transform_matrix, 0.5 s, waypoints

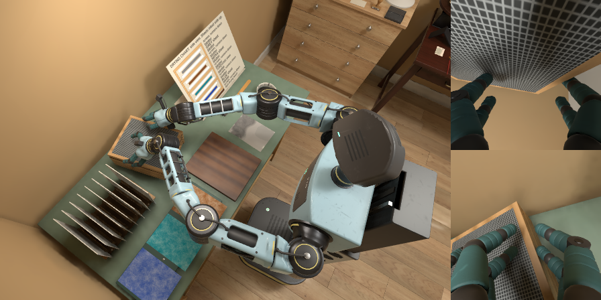R 773 -31 932, 78 13 -62, -15 -91 -39, 24, tips 18 -20 131, 19 20 131, -19 23 132, -19 -20 131. L 751 119 933, 73 12 -67, -29 95 -14, 91, tips 18 55 130, 19 -53 131, -19 -53 131, -19 53 131. Base. Camera 254 384 1853, 17 -42 -89, -89 -45 4
right matrix: 0.611 -0.154 0.776 0.773 -0.394 -0.910 0.130 -0.031 0.686 -0.385 -0.617 0.932; gripper: 0.024; thumb: 0.018 -0.020 0.131; index: 0.019 0.020 0.131; middle: -0.019 0.023 0.132; ring: -0.019 -0.020 0.131
left matrix: -0.615 -0.289 0.734 0.751 -0.297 0.947 0.124 0.119 -0.731 -0.141 -0.668 0.933; gripper: 0.091; thumb: 0.018 0.055 0.130; index: 0.019 -0.053 0.131; middle: -0.019 -0.053 0.131; ring: -0.019 0.053 0.131
base: 0.000 0.000 0.000

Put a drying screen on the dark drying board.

right matrix: 0.607 -0.167 0.777 0.773 -0.399 -0.910 0.116 -0.030 0.687 -0.380 -0.619 0.962; middle: -0.019 0.016 0.130
left matrix: -0.623 -0.288 0.728 0.751 -0.303 0.946 0.114 0.117 -0.721 -0.149 -0.676 0.964; gripper: 0.076; thumb: 0.018 0.050 0.131; index: 0.019 -0.052 0.131; middle: -0.019 -0.053 0.132; ring: -0.019 0.052 0.131
base: 0.000 0.001 0.000
